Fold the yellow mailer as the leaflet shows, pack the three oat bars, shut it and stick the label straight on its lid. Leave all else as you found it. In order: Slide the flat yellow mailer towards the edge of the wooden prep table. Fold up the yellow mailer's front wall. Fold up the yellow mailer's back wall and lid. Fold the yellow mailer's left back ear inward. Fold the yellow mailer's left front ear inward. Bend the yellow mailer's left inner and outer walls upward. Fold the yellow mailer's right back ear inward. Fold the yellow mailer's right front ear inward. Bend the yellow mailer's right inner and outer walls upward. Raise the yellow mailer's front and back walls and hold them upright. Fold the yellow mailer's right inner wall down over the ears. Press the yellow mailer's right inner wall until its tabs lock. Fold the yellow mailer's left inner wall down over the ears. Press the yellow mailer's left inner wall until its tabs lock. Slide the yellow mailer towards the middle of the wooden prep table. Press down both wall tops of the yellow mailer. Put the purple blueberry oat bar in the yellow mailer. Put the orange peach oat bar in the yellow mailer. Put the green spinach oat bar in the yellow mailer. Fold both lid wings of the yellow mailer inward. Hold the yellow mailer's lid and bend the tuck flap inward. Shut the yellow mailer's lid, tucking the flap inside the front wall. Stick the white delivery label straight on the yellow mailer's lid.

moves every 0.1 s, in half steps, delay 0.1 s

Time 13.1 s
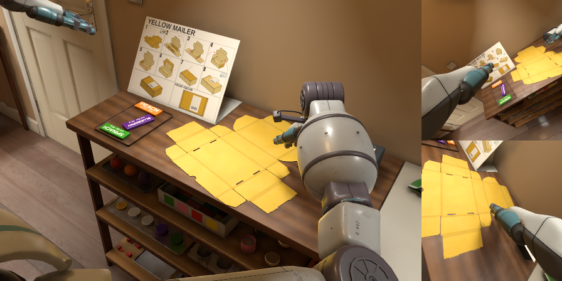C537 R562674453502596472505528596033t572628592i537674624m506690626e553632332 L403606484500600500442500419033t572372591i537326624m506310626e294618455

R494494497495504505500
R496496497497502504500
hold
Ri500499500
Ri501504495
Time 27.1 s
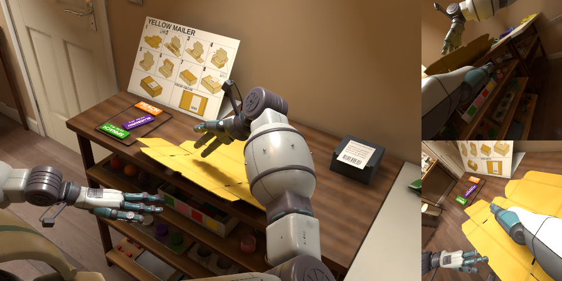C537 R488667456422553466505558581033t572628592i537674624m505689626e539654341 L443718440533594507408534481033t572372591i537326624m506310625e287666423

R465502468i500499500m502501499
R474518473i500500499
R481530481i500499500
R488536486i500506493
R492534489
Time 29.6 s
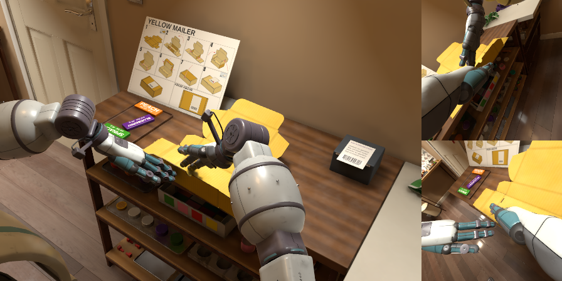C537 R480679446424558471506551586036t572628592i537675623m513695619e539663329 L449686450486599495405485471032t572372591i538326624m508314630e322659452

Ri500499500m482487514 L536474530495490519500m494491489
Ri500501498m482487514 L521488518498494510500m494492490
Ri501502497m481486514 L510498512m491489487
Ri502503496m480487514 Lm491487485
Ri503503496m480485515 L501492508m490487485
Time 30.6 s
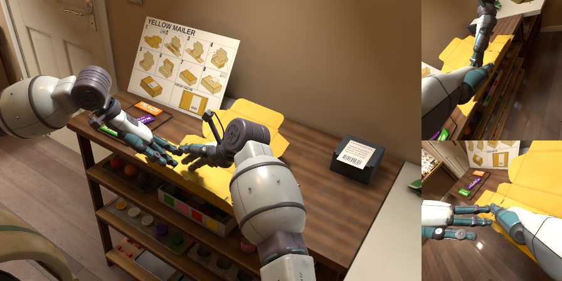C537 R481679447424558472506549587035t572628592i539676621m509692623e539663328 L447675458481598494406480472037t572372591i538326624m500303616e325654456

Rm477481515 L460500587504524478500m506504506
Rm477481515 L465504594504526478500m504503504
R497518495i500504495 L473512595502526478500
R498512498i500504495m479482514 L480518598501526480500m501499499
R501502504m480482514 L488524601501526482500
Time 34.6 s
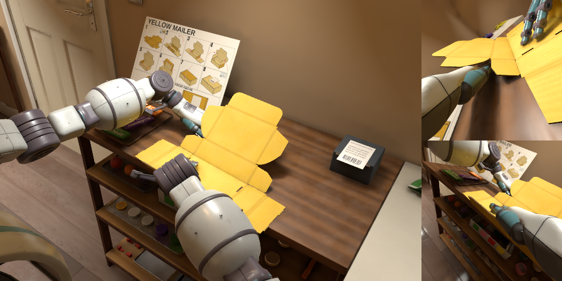C537 R479702450485598509526495596036t572628592i537677619m507693621e537668320 L499707523527596502412524542037t572372591i538322620m506308623e386655458

Rt501500500m497488514 L497472471499514496500i501499496
Rt501500500m497488514 L482468471501512504500i499499500
Rt501500500m497485516 L475472470505510509500i499500502
Rm497484517 L473478467505510509500t499499500i499502503e456500509
L471484465503510509500t501500500i499501502
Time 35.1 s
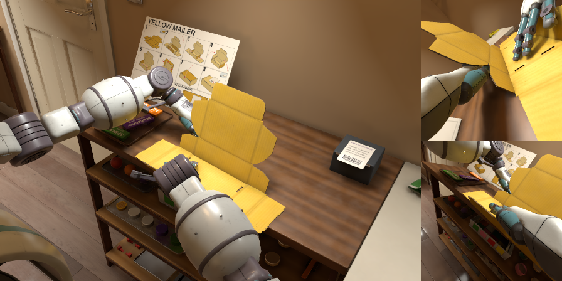C537 R479702450485598509526495596037t575627592i537677619m507693622e537668320 L495700515524597501417520551036t570371592i538323619m506308623e378656459

Rt499500500m496483517 L470490463501508506500t501500500
Rt498501500m496483517 L468500462501506504500t504501499
Rm496482517 L468510462
Rm496482517 L478512472
L488510486t509503499
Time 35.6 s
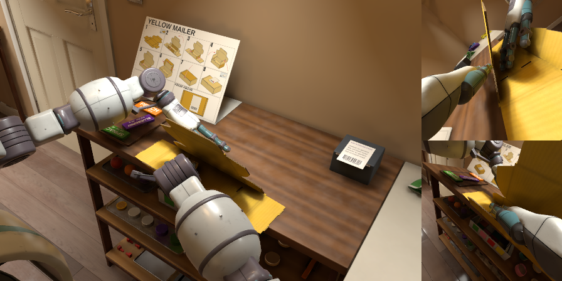C537 R479702450485598510526494596036t574628592i537677619m506691624e538668320 L487700505520598502418516554034t567370592i537323620m506308623e367660458

Rt501500500m497482517 L497506495t510503499
Lt510503500
Rt498500500m497482517 L508502511t509503500
Rt496501500 L519498523t509504500
Rt495502500m497482518 L532498540500500498500
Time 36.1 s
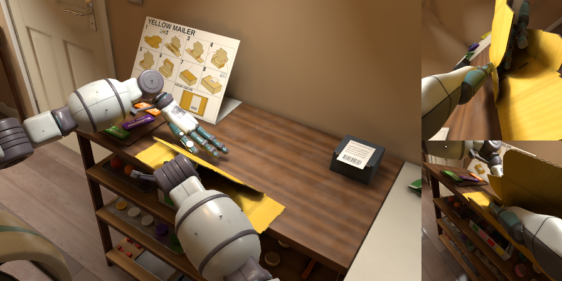C537 R479702450485598510526494596037t576626591i537677619m506690624e538668320 L488699507521598501418517555037t574372591i537323620m506308623e369659458

Rt491504500 L542504553499496496500t504502501
R500512500t495502500 L539518557497492493500t505502501
R501504506t501500500m496481518 L526534555495486491500
R502494512 L487528555497482495500t498499501
R501488516 L444510560495482503500t494497500e469488513
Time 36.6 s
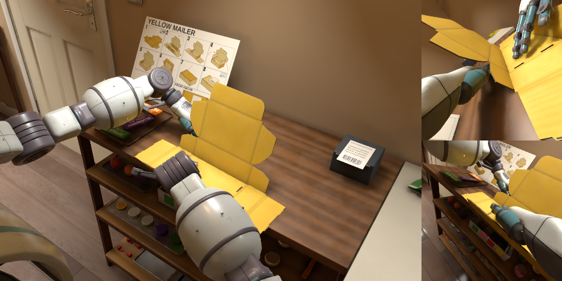C537 R479699452485598509526495596032t572628591i537677619m506685631e538667322 L495704520526597499414523546039t580375592i537323620m506308623e382656458

R505484509m497485513 L417496564494482509500t493497500
R509482497m499491507 L411494563494482511500t497499500
R520480477m500495504 L413494559494482511500t499500500
R531478458e528474466 L416492557492482511500t499500500
R537484449m501505496e530474452 L441494539495488507500
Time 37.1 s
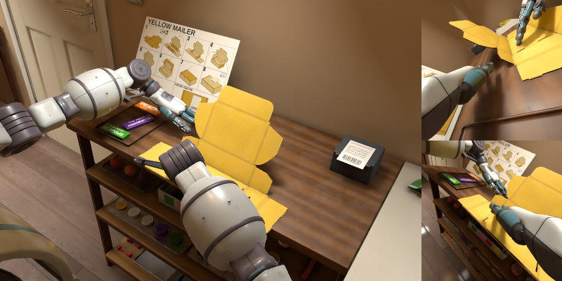C537 R483694448483598505526500596027t573628591i537677619m504674640e541663321 L472703536517598496406517530037t574373592i537323620m506308623e371651463

R538494451m502512489e527480446 L471496520497494504500
R535510459m502512489 L491502505
R535520469m502510490
R521530481
R507534493
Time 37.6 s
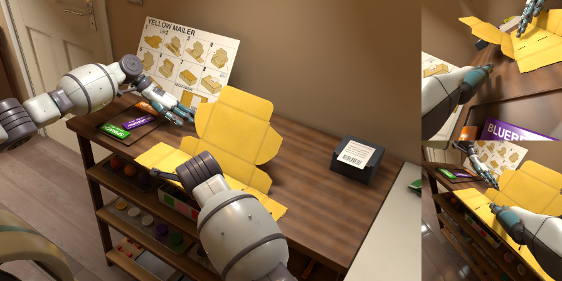C537 R492697439482598504526501596034t573628591i537677619m506689627e545660308 L468702539516599495405516527037t573372592i537323620m506308623e369649464

R500524500
hold
Rm499499501
R500506500
hold
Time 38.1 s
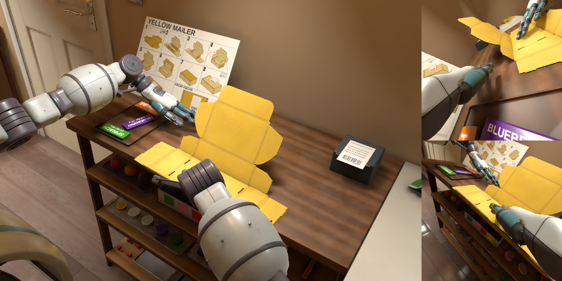C537 R492699439483598505526500596035t573628591i537677619m507691624e545662307 L468702539515599495405516527037t573372592i537323620m506308623e369649464

Rm499498502
R500506500m499498503 L491502491500498502500
R500514500m499497503 L474500463500492502500
R500520500 L455498438502488502500e382542479
R498520498 L455500426502488500500
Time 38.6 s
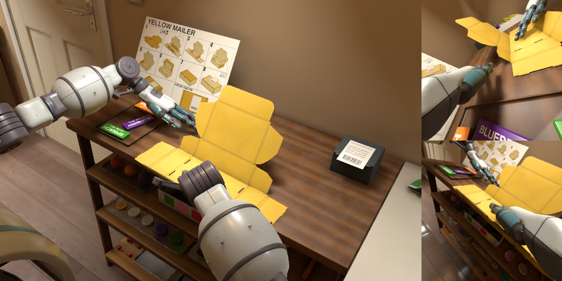C537 R492701439483598506526499596036t573628591i537677619m507693622e544662306 L462702532514599497404514522037t573372592i537323620m506308623e356655461

R500520500m498495506 L468502424500490500500
R502520500m498496506 L493512432498494500500
Rm498492509 L511516445
R502514500m498493509 L502508452
Rm497490511 L477492456i501499498
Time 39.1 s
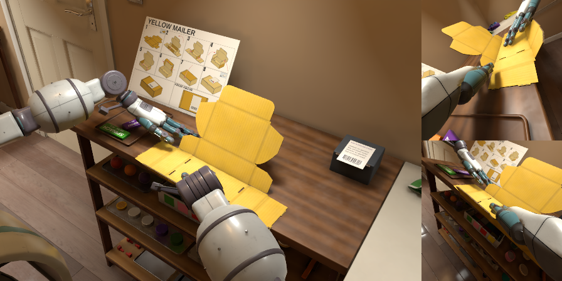C537 R492702439484598508526497596037t573628591i537677619m508694620e544663305 L459703515513599498402514517037t573372592i537323620m506308623e339661456

Rm497491510 L471476453498500500500
Rm496490511 L482472446
Rm497491511 L497474443i501500500e462492494
L506480440
Rm497490512 L504486436
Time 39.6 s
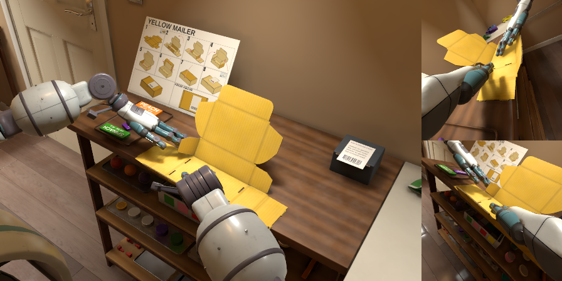C537 R492702439484598508526496596037t573628591i537677619m507693621e544663305 L455697500513599498402513517037t573372592i537323619m506308623e327660453

Rm497488514 L498494435i502500500
Rm497486515 L514500452m500502502
Rm497486516 L540510468i500501500m501502502
Rm498486515 L557520489i499500500m501501501
Rm498486515 L556526507
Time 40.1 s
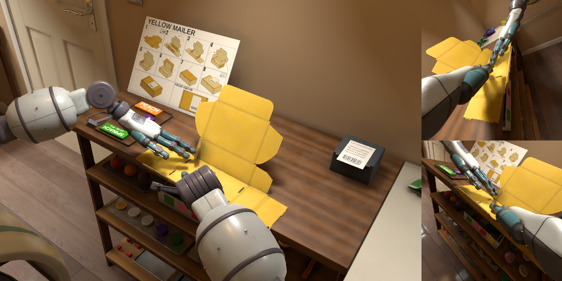C537 R492701439485598508526496596036t573628591i537677619m506692623e544663305 L461698489514599498402514517035t573372592i538323620m506310626e328663451

Rm498487514 L537520510m501500500
Rm497486515 L515510507m501500499
Lm500500499
L498502502m500501500
L480494497
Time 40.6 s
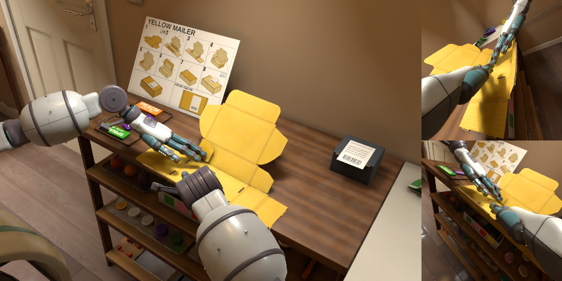C537 R492701439485598509526495596036t573628591i537677619m506692623e544663305 L466700490514599497403514517036t573372592i538323619m507310624e333665452

L457486493m499502502
Rm498485515 L434480495m499501501
L421478499
L413484510m500499500
Rm498483515 L406490519
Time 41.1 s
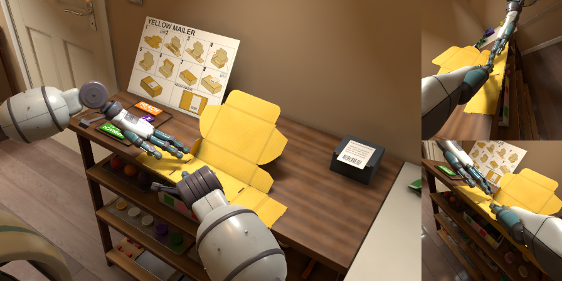C537 R492701439485598509526495596035t573628591i537677619m506691624e544663305 L448695490514599498403514517035t573372592i537323619m506311626e316660449

Rm498483516 L404500505e414462480
Rm497483516 L404506478
Rm497482517 L408514457
L412518443
L431526436
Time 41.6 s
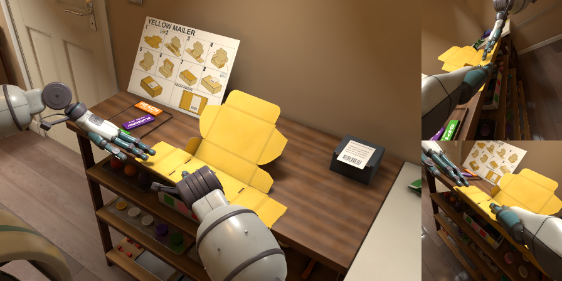C537 R492701439485598509526495596035t573628591i537677619m506690625e544663305 L423697483514599498402514517036t573372592i537323619m506310626e291648441

Rm498482517 L454532432
Rm498482517 L498536439
L537530457
Rm498482517 L551512488
L543490521
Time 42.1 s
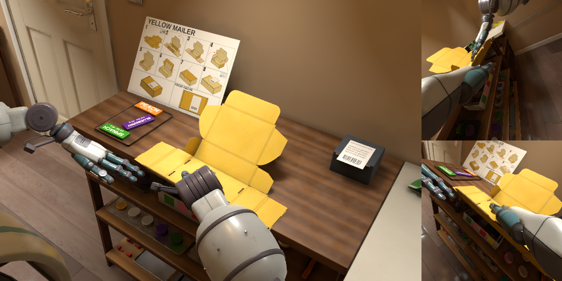C537 R492701439485598509526495596034t573628591i537677619m506689626e544663305 L423704470513599498402514517036t573372592i537323619m506310626e287649437

L541474537
L545470536
L554468531501506504500
Rm498483516 L561468526501512506500m498499498
L546476516501510506500
